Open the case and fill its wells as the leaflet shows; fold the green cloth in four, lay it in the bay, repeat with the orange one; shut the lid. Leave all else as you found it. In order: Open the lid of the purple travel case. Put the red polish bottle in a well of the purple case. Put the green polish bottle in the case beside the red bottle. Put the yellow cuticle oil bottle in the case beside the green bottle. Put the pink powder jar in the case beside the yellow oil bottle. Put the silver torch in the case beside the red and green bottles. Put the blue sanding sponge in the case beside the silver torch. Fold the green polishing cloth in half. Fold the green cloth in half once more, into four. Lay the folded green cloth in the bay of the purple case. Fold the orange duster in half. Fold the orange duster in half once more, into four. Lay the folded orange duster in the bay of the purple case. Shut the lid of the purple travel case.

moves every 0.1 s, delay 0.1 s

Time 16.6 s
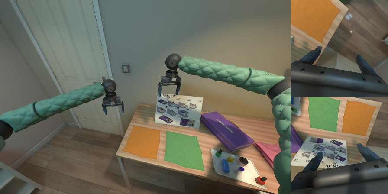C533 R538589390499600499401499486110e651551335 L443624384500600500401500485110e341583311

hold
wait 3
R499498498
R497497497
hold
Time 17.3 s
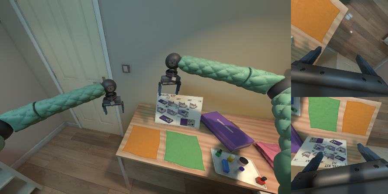C533 R538588390499600500401499486110e650550335 L443624384500600500401500485110e341583311

hold
hold
R500499499 L499500499
R500504499e495507505 L500504499e503507503
R499510499e495514505 L500510499e503514503
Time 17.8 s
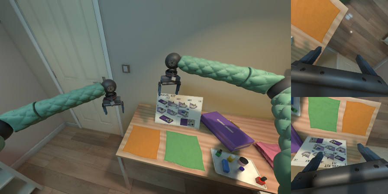C533 R537588390499600500401499486110e650550336 L443624384500600500401500485110e341583311

R499517499e495521505 L499517499e503521503
R499521499e495524505 L499521499e503524502
R499524498e496524504 L499524499e503524502
R499522498e496523504 L500523499e503524502
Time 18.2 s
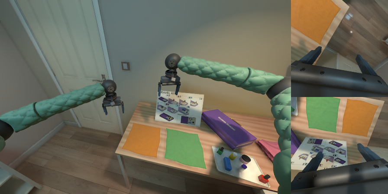C533 R537589390500600499401499486110e650550336 L443625384500600500401500485110e341583311

R499518498e495523505 L499519499e503523503
R499518499e495523505 L499519499e503523503
R499520499e495524505 L499520499e503524503
R500521499e495524504 L500521499e503525503
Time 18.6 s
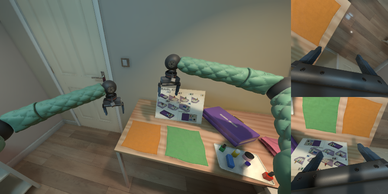C533 R537590390499600500401499486110e650551336 L443626384500600500401500485110e341584311

R500520499e495524504 L500519499e503524503
R499521498e495526505 L500522498e503526502
R499518498e495523505 L499518499e503523502
R499518499e495521504 L499518499e503521502
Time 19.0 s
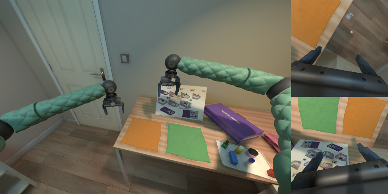C533 R537590390500600500401499486110e650551336 L443626384500600500401500485110e341584311

R499515499e495519504 L499516499e503519503
R499517499e495521504 L499518499e503521503
R500519499e496523504 L500519499e503524503
R500519499e496524504 L500519499e503524502
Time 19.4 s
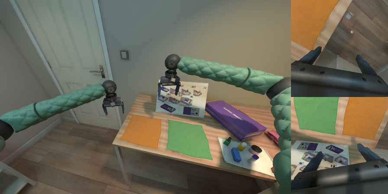C533 R537590390499600500401499486110e650549336 L443626384500600500401500485110e341583311

R499515499e495520504 L500515499e503520502
R499511498e495517505 L499511499e502517503
Re495511504 Le502511503
hold
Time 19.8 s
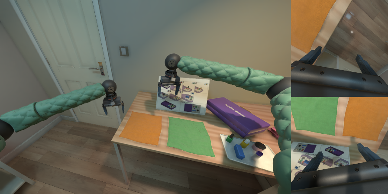C533 R537588390500600500401499486110e650549336 L443624384500600500401500485110e341583311

hold
hold
hold
hold
B500498494
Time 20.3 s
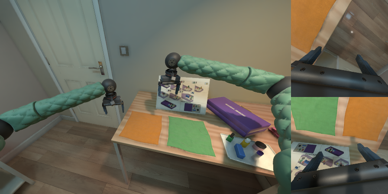C533 R537588390500600500401499486110e650550336 L443623384500600500401500485110e341583312

B499492483
B499485468
B498480456
R505500500500500500500 B497475445
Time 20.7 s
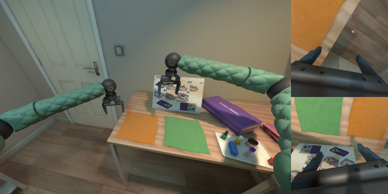C533 R538588390500600500401500486110e652550336 L444624384501600500401500485110e343583312

R501499499 B497470435
L500499498 B496467428
B496466425
B496466424
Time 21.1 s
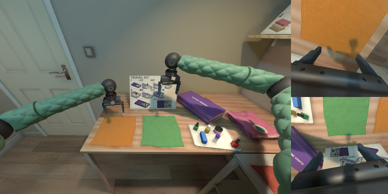C533 R537588390500600500401500486110e655550332 L443624384500600500401500485110e346583316

B496467426
B496469431
B497471438
B497475446
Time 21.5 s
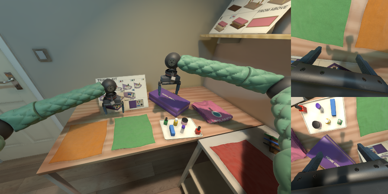C533 R537588390500600499401500486110e649550336 L442624384500600500401499485110e340583311

B498481459
B499488473
B500494487
hold
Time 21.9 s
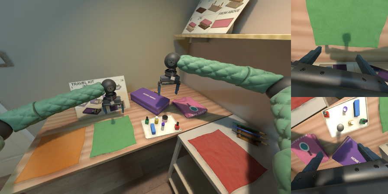C533 R536588390500600500401500486110e648550337 L442624384499600500401499485110e339583311

hold
hold
hold
R502500506499497503460 L507495504500500500460 B500500500
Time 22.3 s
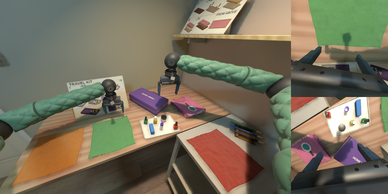C533 R537588390500600500401500486110e650550337 L443624384500600500401500485110e341583311

R502501514497494506460 L514492511500499500460
R505503520496492509460 L524488519500497500460
R509504523496490510460 L533485526500496500460
R514506524496489511460 L537484529500495500460
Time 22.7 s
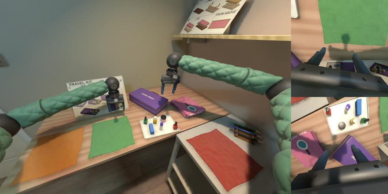C533 R538589396492600495403492478070e651552336 L449621389500600499401500483073e346583317

R518507524496489511460 L539484530501494500465
R520510524497489511466 L539486530501493500500e542492532
R519510525498490512500 L538486530501493500500
R520513527498490512500 L538485531501492500500
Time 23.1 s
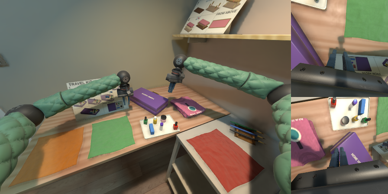C533 R545593407478597487410474464000e653558333 L465615402500600499403499475021e362580331

R520516529498490512500e494515506 L539487531501492500500
R518518530498490512500e492515507 L539488531501492500500
R515520531499491512500 L539488530500491500500
R509520529499491512500 L539488530500490499500
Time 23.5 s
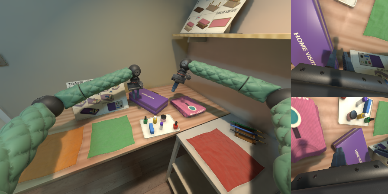C533 R554600419463590479423457452000e653564332 L482610416499600499407499464021e381575342

R503521528500491512500 L540490530501490499500
R495518526500491513500 L540490531501489500500
R489517524500491514500 L540490530501488500500e560488517
R483516521501492514500e470519523 L540491529501488500500
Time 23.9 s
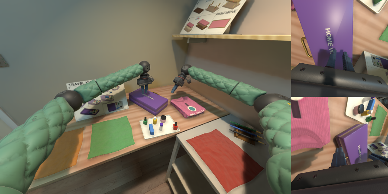C533 R556610432450582472440444444000e647572337 L499607429500600499414499450021e403572350

R478516520501492514500e466520524 L540491530501488500500
R477514518501492513500 L539498529501489500500
R476516516501493512500 L537505528502490500500
R477517512501494510500 L530512524502492500500
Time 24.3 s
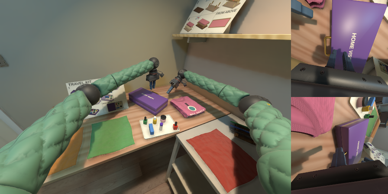C533 R549616440439572466458434438000e636579345 L514604440500600499422499437021e426566354

R481517507501495508500 L521516517501494500500
R485514502 L511516509501495499500
R491510498500500502500 L503513502501496499500
R495503497 L499507500
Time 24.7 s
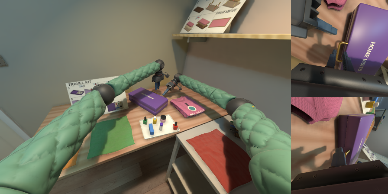C533 R540624445433563461473430434000e627586349 L526611450500600499430499428021e443567354

R498499498
hold
hold
hold
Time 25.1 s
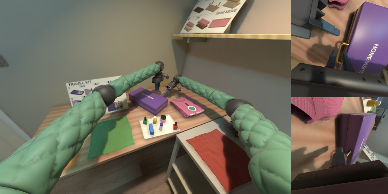C533 R539626444432562461473430434000e627587349 L527613450500600500432500427021e443568354

L499498498
hold
R500498499
hold
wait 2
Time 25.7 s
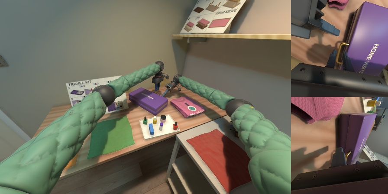C533 R539626445432562461473430434000e627587349 L527613450500600500432500427021e443568354

R495502495 L500504498
R490506492501500499500 L500509497
R489509491 L500513497
R489508492e491506504 L499513498
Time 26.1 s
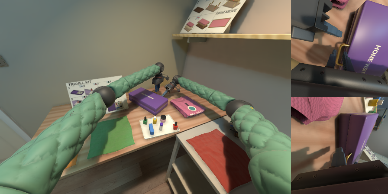C533 R537628443433563462473430434000e627588348 L527616450500600500432500427021e443570354

R489507492e491505504 L500513498
R490506493 L499512498
R491506493 L499510498
R492504494 L499508498
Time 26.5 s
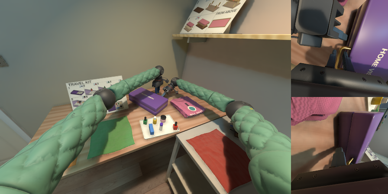C533 R533632440433563462472430434000e628590348 L527622450500600500432500427021e443573354

R495501497 L500503498
L499500499
L499498499500500501479
hold
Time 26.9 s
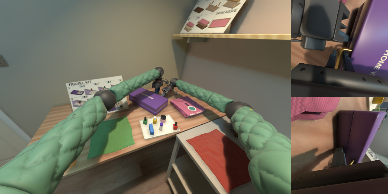C533 R531633439433563462473430434000e627591348 L527624450500600500432500427021e443575353

hold
hold
hold
hold
hold
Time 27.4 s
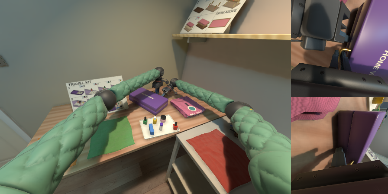C533 R531633439433563462473430434000e627591348 L527624450499600500432499427009e444575353

R498499497 L500498499
R497499496 L500498500
hold
hold
R498499496500501500500 L501498500501502499500
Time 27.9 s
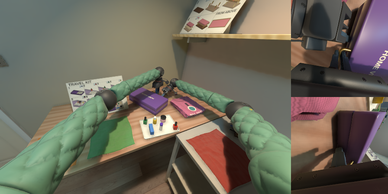C533 R531633439433563462472431434000e628591347 L527624450499600499432499427009e444574353

R499498496500503500500 L503498499501504499500e516496500
R500498495500506500500 L506498499501507499500
R501498495500508500500 L508498498501510500500
R501499494500510500500 L509498498501511500500
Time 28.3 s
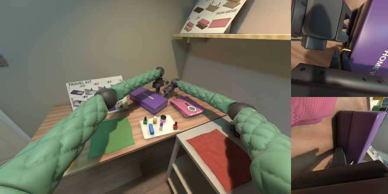C533 R532633439430564467467431436000e630591346 L529624450500600499427499432009e445573353

R500499494500510500500 L508498497501511500500
R499498494500510500500 L508498497501511499500
R499498494500510501500 L508498497501512499500
R499498494499510501500e507503494 L508498497501511500500
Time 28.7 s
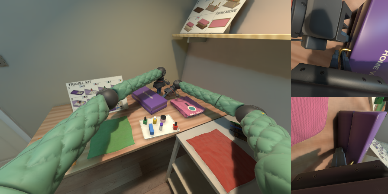C533 R533633438426564478458431441000e637591341 L531624449500600499417499444009e447573353

R499498495499509501500e506501495 L507498497501510500500
R498498495500506500500 L505498498501508500500
R497498496500504500500 L503498498501505499500
hold
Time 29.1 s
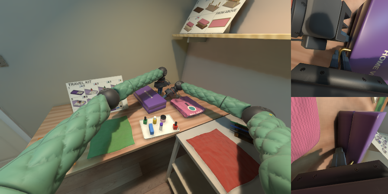C533 R533633437424563487451431447000e642590337 L533624448499600499411499454009e448572353

hold
hold
L502497499
R497499497 L502496499
L502494499
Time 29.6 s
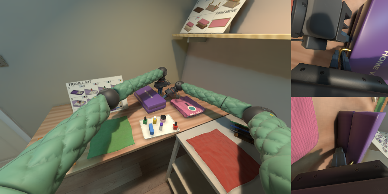C533 R533633437424563488451431448000e643590336 L533624448499600499411499455009e448573353

R496499497 L502491499
L502489499
L502488499
R497502497 L501488499
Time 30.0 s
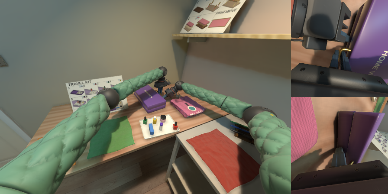C533 R533633437423563488451430448000e643590336 L533623448499600499410499456009e448572353

R498503497 L501488499
hold
hold
hold
R496502497 L502492499
